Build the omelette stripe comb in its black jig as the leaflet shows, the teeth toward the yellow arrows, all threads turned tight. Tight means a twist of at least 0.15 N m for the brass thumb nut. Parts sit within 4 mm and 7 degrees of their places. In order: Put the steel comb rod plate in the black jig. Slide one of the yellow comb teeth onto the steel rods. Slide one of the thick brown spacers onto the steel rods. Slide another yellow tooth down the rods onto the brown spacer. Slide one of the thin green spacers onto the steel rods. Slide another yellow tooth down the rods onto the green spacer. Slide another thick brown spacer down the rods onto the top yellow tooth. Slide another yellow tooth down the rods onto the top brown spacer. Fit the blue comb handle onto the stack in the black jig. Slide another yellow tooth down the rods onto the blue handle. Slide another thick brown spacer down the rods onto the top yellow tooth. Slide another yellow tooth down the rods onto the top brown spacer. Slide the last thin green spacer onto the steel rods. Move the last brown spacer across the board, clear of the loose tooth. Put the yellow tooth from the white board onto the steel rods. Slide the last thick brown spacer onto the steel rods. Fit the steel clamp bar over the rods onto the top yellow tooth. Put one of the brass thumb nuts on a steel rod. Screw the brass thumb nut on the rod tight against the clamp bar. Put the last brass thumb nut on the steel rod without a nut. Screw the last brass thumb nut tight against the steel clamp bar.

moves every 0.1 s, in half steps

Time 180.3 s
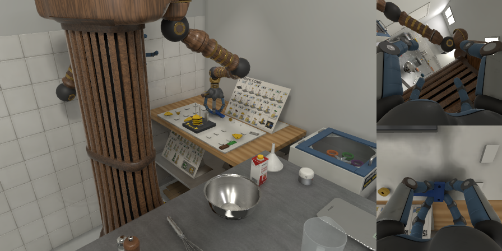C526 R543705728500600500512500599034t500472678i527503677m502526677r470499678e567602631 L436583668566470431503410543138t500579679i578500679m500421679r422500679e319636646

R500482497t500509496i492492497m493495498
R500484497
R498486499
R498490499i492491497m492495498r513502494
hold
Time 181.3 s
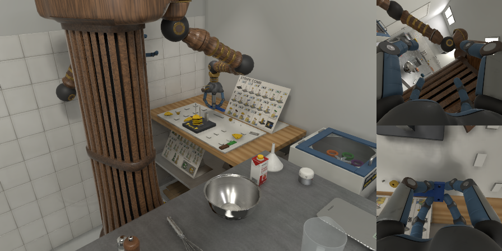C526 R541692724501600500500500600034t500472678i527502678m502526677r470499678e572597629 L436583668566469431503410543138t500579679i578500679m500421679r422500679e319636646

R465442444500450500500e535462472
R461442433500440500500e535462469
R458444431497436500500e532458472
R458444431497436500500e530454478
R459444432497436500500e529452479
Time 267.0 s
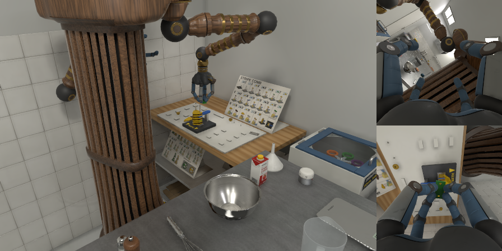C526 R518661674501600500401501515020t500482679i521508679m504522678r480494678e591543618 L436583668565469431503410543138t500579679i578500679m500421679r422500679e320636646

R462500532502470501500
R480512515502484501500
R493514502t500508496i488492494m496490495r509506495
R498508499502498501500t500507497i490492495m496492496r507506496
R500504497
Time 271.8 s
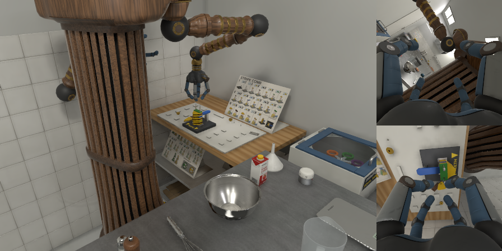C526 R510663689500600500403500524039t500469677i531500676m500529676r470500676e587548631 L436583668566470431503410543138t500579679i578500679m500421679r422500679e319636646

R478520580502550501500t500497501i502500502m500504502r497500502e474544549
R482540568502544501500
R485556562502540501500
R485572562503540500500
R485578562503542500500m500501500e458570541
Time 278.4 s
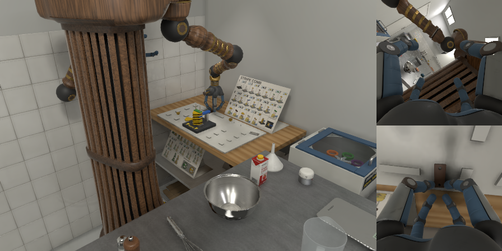C526 R544707745500600500500500600034t500471679i529501679m500525677r475500677e561589653 L436583668566470431503410543138t500579679i578500679m500421679r422500679e320637646

Rt500498500i502500500m500503500r497500500
Rt500497500i503500500m500503500r497500500
Rt500495500i506499500m500506501r493500501
Rm500507501r493500501
Rr494500502
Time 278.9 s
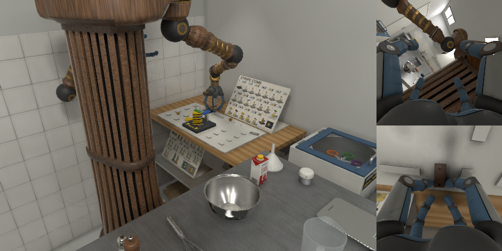C526 R544707745500600500500500600048t500465679i535501679m500532678r468500678e561589653 L436583668566469431503410543138t500579679i578500679m500421679r422500679e320637646

Rm500504501r496500501
hold
Rm500502501
Rr499500500
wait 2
R500480497
R500462497
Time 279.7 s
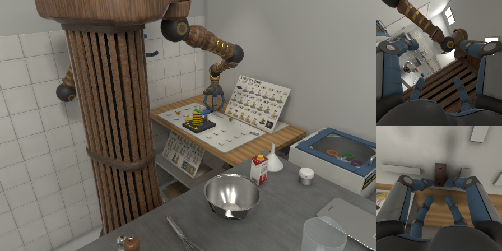C526 R544704745500600500500500600051t500464679i536501679m500535679r464500679e562588653 L436583668566469431503410543138t500579679i578500679m500421679r422500679e320637646

R498452496
R492454491502502501500t500503500i496499499m500498500r503500500
R476468479502508501500t500509500i490499499m500492500r508500500e519482489
R457482464500512500500t500512500i487499500m500488500r512500500
R437490448499516502500t500512500i488500500m500488500r512500500
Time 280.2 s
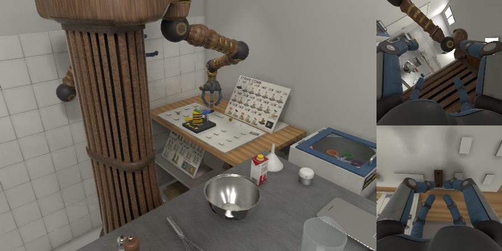C526 R537696739500600501507499600034t500474679i526500679m500528679r473500679e568583649 L436583668566469431503410543138t500579679i578500679m500421679r422500679e320637646

R423492439499520502500t500511500i489500500m500487500r513500500e513508477
R419494434500522500500t500503499i495500498m500496498r504500498e509508482
R418492436500522500500t500504498i494500497m500494497r506500497e506512482
R418492436499522502500t500501500i499500500m500499500r501500500e502516484
R419494434499522502500t500504499i496500499m500495499r505500499e498520486
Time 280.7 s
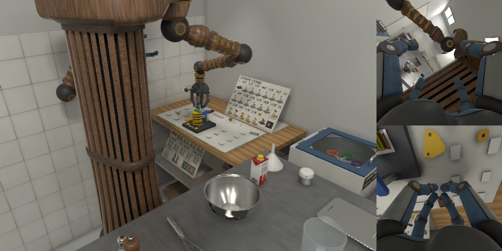C526 R515694722500600501528499596017t500482678i518500678m500519678r482500678e571586642 L436583668565469431503410543138t500579679i578500679m500421679r422500679e320637646

R421494435499522502500e496522489
R424494438499522502500t500501501i500500501m500500501r500500501e492526491
R434506448499518502500t500499500i500501500m500501500r500501500e487530494
R448520459499512502500t500501499i498500499m500499499r502500499e484530498
R470528474499506502500t500500501i500500501m500500501r500500501
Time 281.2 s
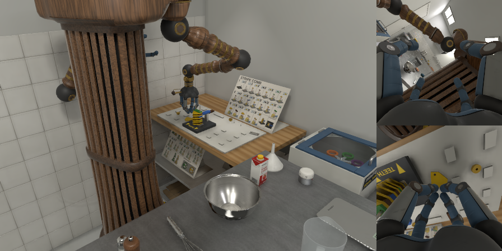C526 R497696708500600501544499590012t500484677i515500677m500516677r485500677e569593639 L435583668565470431503410543138t500579679i578500679m500421679r422500679e320636646

R489526489500504500500t500499501
R497518495t500499501
R500510497
hold
hold
R500498497
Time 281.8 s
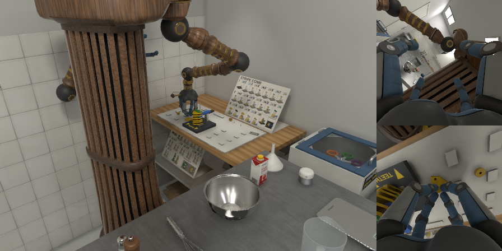C526 R496700707500600501545499589014t500483679i517500679m500517679r483500679e568596638 L436583668566470431503410543138t500579679i578500679m500421679r422500679e320637646

hold
R500502497m500499500
R498514499
R498526499498498499500
R500526497
R500520497500500500500
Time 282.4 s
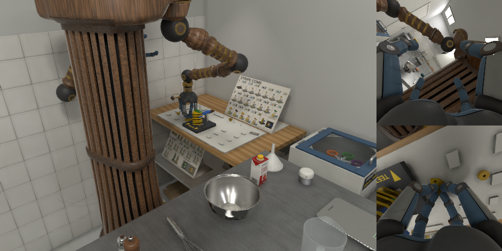C526 R496704707500600500544500590013t500483679i517500679m500516679r483500679e566598639 L436583668566470431503410543138t500579679i578500679m500421679r422500679e320637646

R501514498
R503508500
R512506504
R524506511m500501500e505492504
R534506519
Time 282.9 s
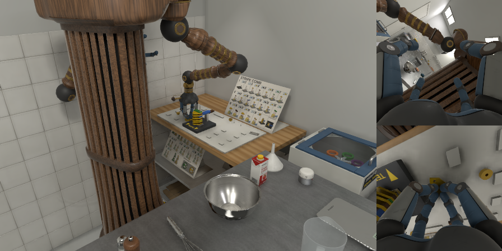C526 R498706708500600500544500590013t500483679i516499679m500515679r485500678e566598639 L435583667566470431503410543138t500579679i578500679m500421679r422500679e320637646

R538506522t500501500
R538506522
R540508524t500505499
R538506520t500503500
R538504517e504490501
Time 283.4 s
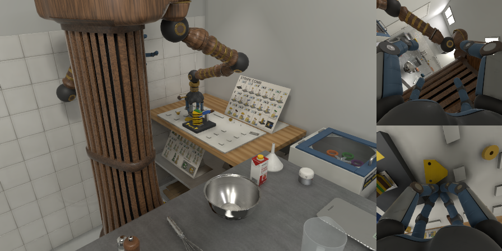C526 R508707715500600499544501590012t500485679i516500679m500516679r484500679e567597639 L436583668566469431503410543138t500579679i578500679m500421679r422500679e320637646

R532498518t500499500e505488504
R534496519e503490502
R535496517e503494502
R535498517e502494504
R530500516
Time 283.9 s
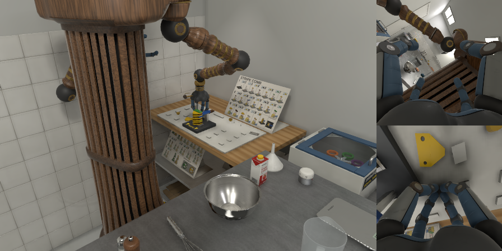C526 R518707720500600500544500590013t500484679i516500679m500516679r484500679e568594639 L436583668566470431503410543138t500579679i578500679m500421679r422500679e320637646

R526498515
R520498510
R513498506
R506498502
R503498500
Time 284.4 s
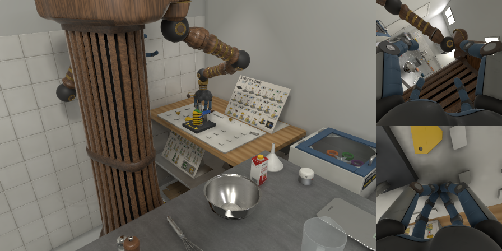C526 R523707723500600500544500590013t500484679i516500679m500516679r484500679e568594640 L436583668566470431503410543138t500579679i578500679m500421679r422500679e320637646

hold
hold
R500480497
R492464494
R472466483e507484501
R452480470e500494503
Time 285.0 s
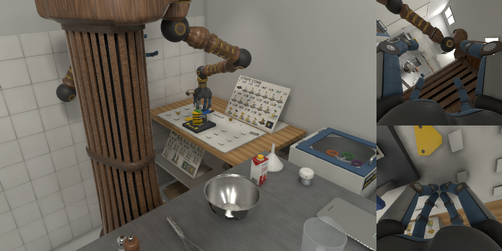C526 R520701722500600500544500590013t500484679i516500679m500516679r484500679e570591639 L436583668566469431503410543138t500579679i578500679m500421679r422500679e320637646

R429490457e494508501
R413496449e490516503
R408500445e485520506
R410500447e481524508
R416500449e480522510
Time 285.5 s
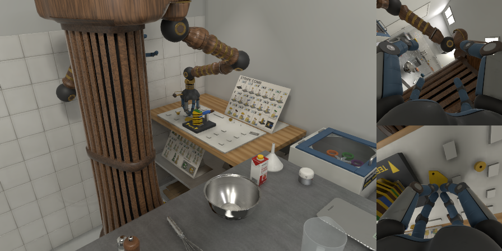C526 R498700709500600501544499590013t500484679i516500679m500516679r484500679e567595640 L436583668565469431503410543138t500579679i578500679m500421679r422500679e320637646

R425502453
R446510468
R469522481
R487526490
R497526495
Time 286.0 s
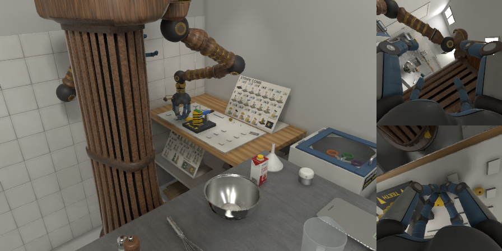C526 R485704702500600500544500590013t500484679i516500679m500516679r484500679e562601641 L435583668565469431503410543138t500579679i578500679m500421679r422500679e320637646

R501518496
R500508497
R500502497
R501500498
R507498501
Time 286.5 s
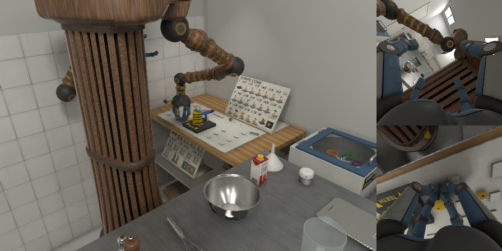C526 R485707701500600500544500590013t500484679i516500679m500516679r484500679e562603640 L435583668566469431503410543138t500579679i578500679m500421679r422500679e320637646

R513498506
R517498508e506490502
R518498509e506490502
R524500511e507490501
R530500513
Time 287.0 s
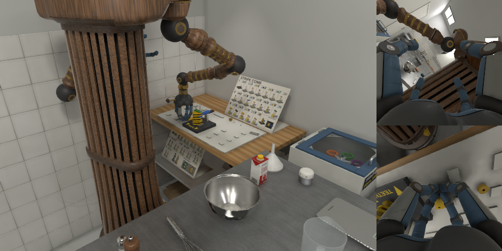C526 R489707704500600500544500590013t500484679i516500679m500516679r485499679e563600641 L436583668566469431503410543138t500579679i578500679m500421679r422500679e320637646

R533500516
R533500516
R535498517
R534498519r498502501
R532500518
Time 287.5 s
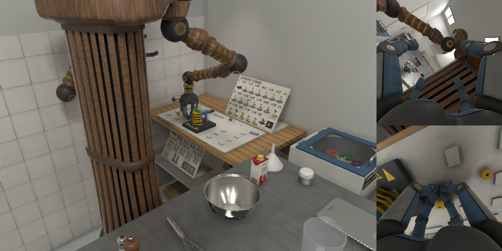C526 R499707709500600500544500590013t500484679i516500679m500516679r484500679e565598639 L436583668566470431503410543138t500579679i578500679m500421679r422500679e320637646

R532500518r499501500e506488502
R533498516e508486503
R533498516
R529498515r500499500
R526498513
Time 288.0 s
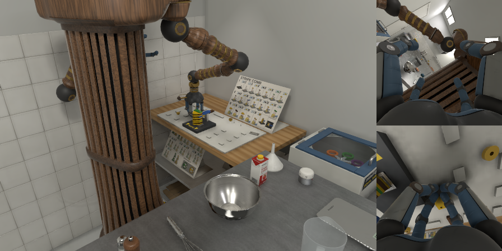C526 R508707715500600500544500590013t500484679i516500679m500516679r484500679e567596640 L436583668566470431503410543138t500579679i578500679m500421679r422500679e320637646

R518500509
R513500506
R507498501
R504498501
hold
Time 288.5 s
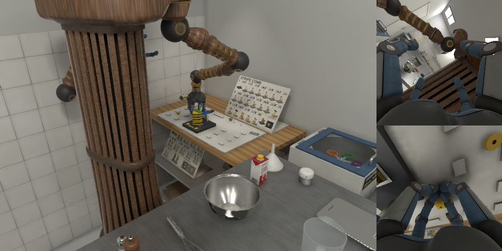C526 R511707717500600500544500590013t500484679i516500679m500516679r484500679e567596639 L436583668566470431503410543138t500579679i578500679m500421679r422500679e320637646

hold
hold
R498490496
R498482496t500497500i503500500m500503500r497500500
R498476496t500492500i508500500m500508500r492500500
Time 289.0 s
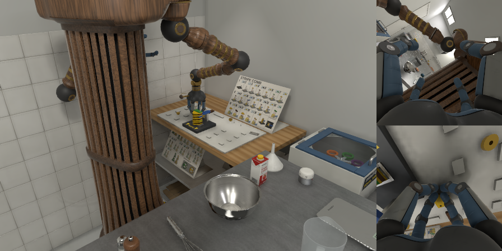C526 R511705716500600500544500590014t500483679i517500679m500517679r483500679e568595639 L436583668566469431503410543138t500579679i578500679m500421679r422500679e320637646

R500476497500504500500t500486500i514500500m500514500r486500500e506486502
R501480498500510500500t500483500i517500500m500517500r483500500
R506486499499516502500t500482500i519500500m500519500r481500500
R512490501499522502500t500483500i518500500m500518500r482500500
R515494504500526500500t500489500
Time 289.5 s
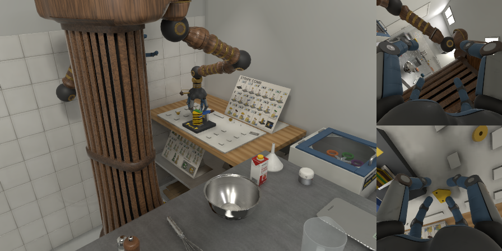C526 R512700717500600500557500582065t500457679i541500679m500542678r458500678e569594638 L436583668566469431503410543138t500579679i578500679m500421679r422500679e320636646

R515496507500532500500
R518496506500538500500e498510493
R521496506501538498500e501508493
R519496508501538498500e499510492
R518498506500536500500e496512492
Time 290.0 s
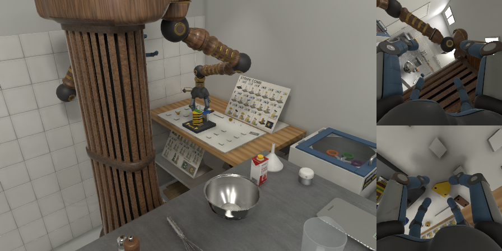C526 R517700719500600500580500560072t500454679i546500679m500546678r454500678e569597635 L436583668566470431503410543138t500579679i578500679m500421679r422500679e320637646

R518498506500534500500e496512492
R516498505500530500500e497512495
R512498504500524500500e498508496
R509498502501518498500
R507498501501512498500
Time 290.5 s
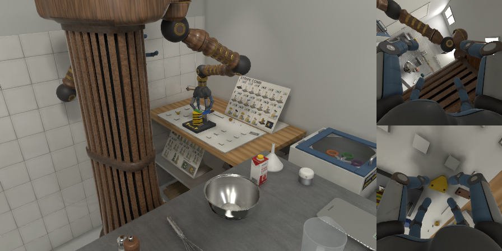C526 R521700721500600500593500536072t500454679i546500679m500546678r454500678e569599634 L436583668566470431503410543138t500579679i578500679m500421679r422500679e320637646

R504498501500508500500
R503498500500506500500
hold
R500498497500502500500
hold
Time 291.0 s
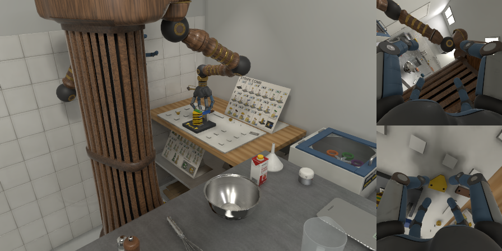C526 R522700722500600500595500532072t500454679i546500679m500546678r454500678e568600633 L436583668566470431503410543138t500579679i578500679m500421679r422500679e320637646

hold
R500502497502486501500
R500504497502472501500
R500508497501460498500e503484512
R500510497501452498500e502480517
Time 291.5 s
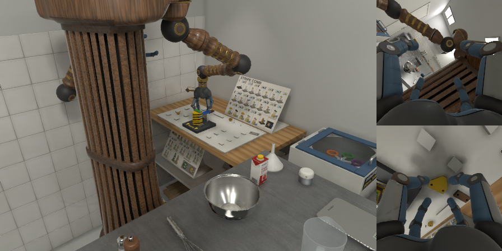C526 R522701721500600500584500554072t500454679i546500679m500546678r454500678e569598634 L436583668566470431503410543138t500579679i578500679m500421679r422500679e320637646

R500512497500460500500e500486513
R498514499500474500500
R500520497500486500500
R500522497
R500518497
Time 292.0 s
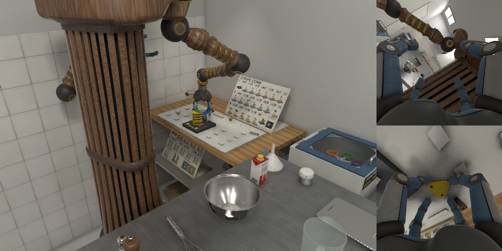C526 R521707721500600500573500568072t500454679i546500679m500546678r454500678e568597636 L436583668566470431503410543138t500579679i578500679m500421679r422500679e320636646

R500510497t500503500i498500500m500498500r502500500
Rt500505500i495500500m500496500r504500500
hold
Rt500505500i495500500m500496500r504500500
Rt500506499i495500500m500496500r504500500
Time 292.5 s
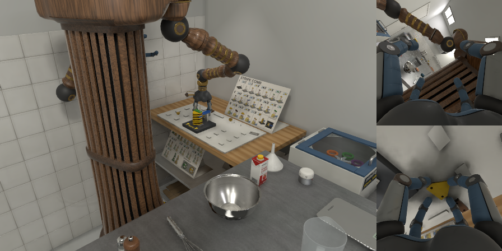C526 R521707721500600500573500568064t500458679i541500679m500542678r458500678e568598636 L436583668566470431503410543138t500579679i578500679m500421679r422500679e320636646

Ri495500500m500496500r504500500
Rt500506499i495500500m500496500r504500500
Rt500504500i495500500m500496500r504500500
Rt500504501i495501500m500496501r504500501
Rt500499501i494501500m500496501r504500501
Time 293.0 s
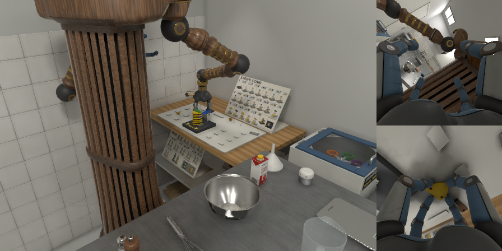C526 R521707721500600500573500568052t500465679i538500679m500537679r463500679e568598636 L435583668566469431503410543138t500579679i578500679m500421679r422500679e320636646

Rt500498500i499500499m500495500r505500500
Rm500500499r506500499
Rm500501499r506500499
Rr505500500
Rt500501500i498501500m500499500r500501500
Rt500504499i493501498m500494498r505500498
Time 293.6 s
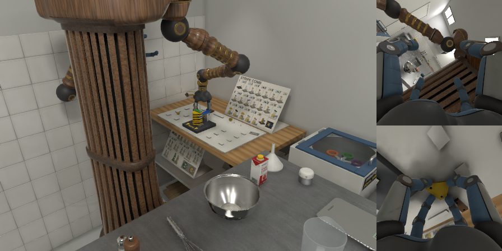C526 R521707721500600500573500568053t500463679i538500679m500536679r470500679e568598636 L436583668565470431503410543138t500579679i578500679m500421679r422500679e320636646

Rt500506498i491500497m500491497r506500497
Rm500492497
Rt500504498m500494498r506500497
hold
Rt500503499m500495499
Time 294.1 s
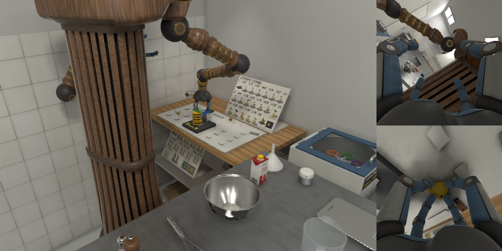C526 R521707721500600500573500568043t500468677i534499678m500530677r473500677e568598636 L436583668566470431503410543138t500579679i578500679m500421679r422500679e320636646

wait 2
R500502497
R500498497
R500494497
R500490497
R500486497
R500484497
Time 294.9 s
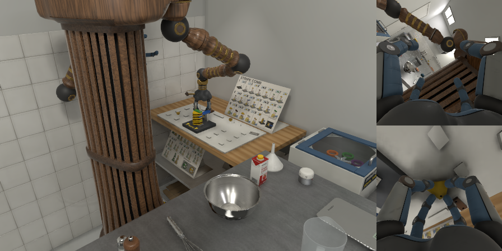C526 R521705721500600500573500568041t500469677i533499678m500529677r473499677e568598636 L436583668566470431503410543138t500579679i578500679m500421679r422500679e320636646

R500484497
R500484497
Re503492505
hold
hold
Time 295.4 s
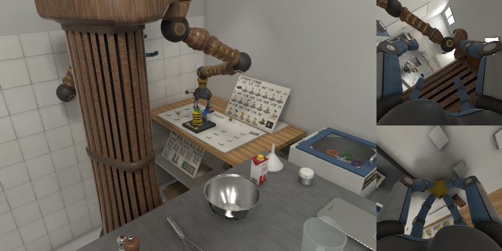C526 R521703721500600500573500568041t500469677i533499678m500529677r473499677e569596636 L436583668566470431503410543138t500579679i578500679m500421679r422500679e320637646

hold
R491498508
R481498518
R476498524
R473498527
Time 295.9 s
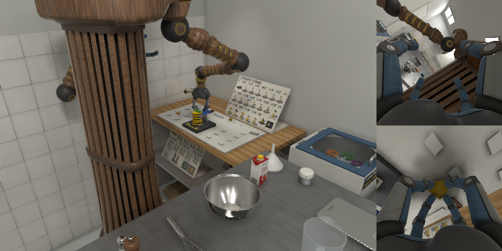C526 R519702724500600500574500568041t500469677i533499678m500529677r473499677e567596640 L436583668566470431503410543138t500579679i578500679m500421679r422500679e320637646

R473498527e477500533
R472498526e477498533
R475498526e477500530
R473500525e476502527
R478502521
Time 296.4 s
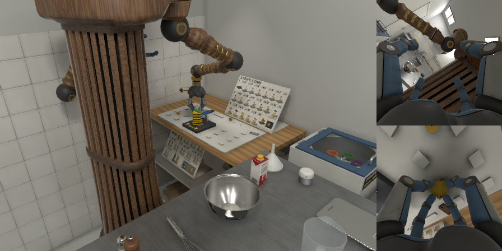C526 R511703733500600500574500568041t500469677i533499678m500529677r473499677e560597648 L436583668566469431503410543138t500579679i578500679m500421679r422500679e320636646

R483504515
R492506507
R497506500
R501504498
R500502497m500498499
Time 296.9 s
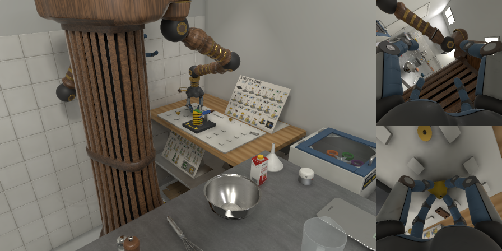C526 R508704735500600500573500568041t500469677i533499678m500529677r473499677e557598651 L435583668566469431503410543138t500579679i578500679m500421679r422500679e320637646

R500500497t500496501i500501499m500502500r498501500
Rt500490502i507501501m500511501r488501502
Rt500486502i512501501m500516502r482501502
Ri512500502m500515502r483500502
hold
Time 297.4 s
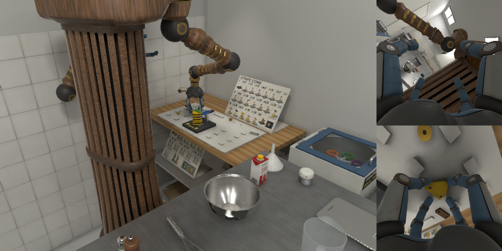C526 R508705735500600500573500568067t500456679i543500678m500543679r458500679e557598650 L435583668566469431503410543138t500579679i578500679m500421679r422500679e320637646

Rt500498500
Rm500501500
hold
hold
R501506496r501500500
R502512494500502500500t500503500i497500500m500496500r504500500
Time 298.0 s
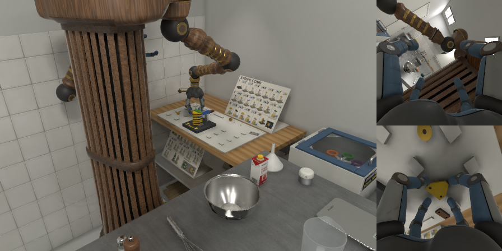C526 R509706735500600500574500568072t500454679i546500679m500546679r454500679e557598650 L435583668566469431503410543138t500579679i578500679m500421679r422500679e320637646

R502512494t500505500i494500500m500494500r506500500
R499506494t500505500r506500500
Rt500505500i494500500m500494500r506500500
Rt500505500i494500500m500494500r506500500
Rt500505500i494500500m500494500r506500500
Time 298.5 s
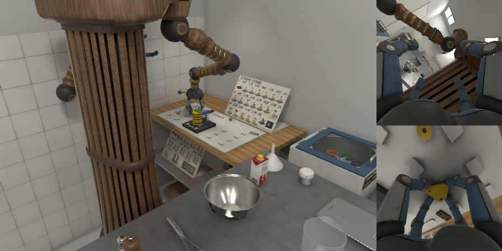C526 R508707735500600500574500567056t500462679i538500679m500538679r463500679e557599650 L435583668566469431503410543138t500579679i578500679m500421679r422500679e320637646

Rt500505500i494500500m500494500r506500500
Rt500499500i499500500m500499500r506500500
Rt500503499i495500498m500495498r504500498
Rt500504498i494500497m500493497r505500497
R501498498
R501494498
